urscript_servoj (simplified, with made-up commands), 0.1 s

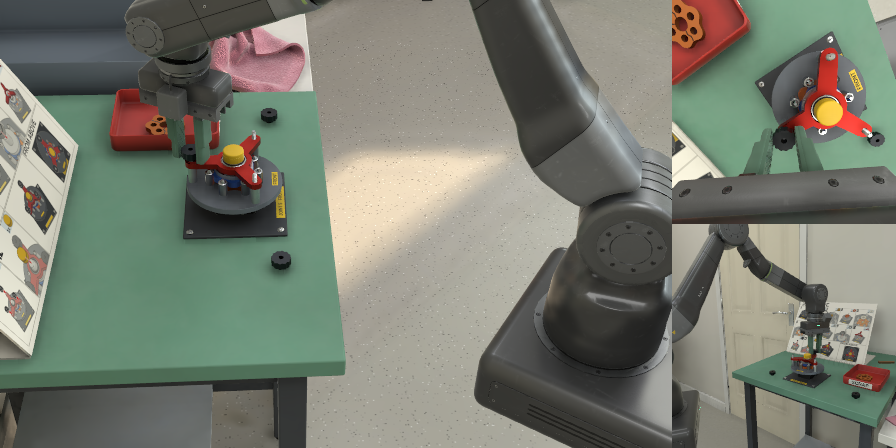R joints -16 43 72 0 64 97, 619 96 937, 0 0 -100, -99 -16 0, 25. Torso joints 432. Base. Camera -82 912 1705, 38 -66 -64, -85 -52 3
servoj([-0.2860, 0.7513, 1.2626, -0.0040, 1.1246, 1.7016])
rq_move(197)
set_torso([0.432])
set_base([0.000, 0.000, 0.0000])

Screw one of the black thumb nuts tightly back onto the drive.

servoj([-0.2876, 0.7500, 1.2643, -0.0042, 1.1270, 2.2092])
rq_move(211)
set_base([0.000, 0.000, 0.0002])
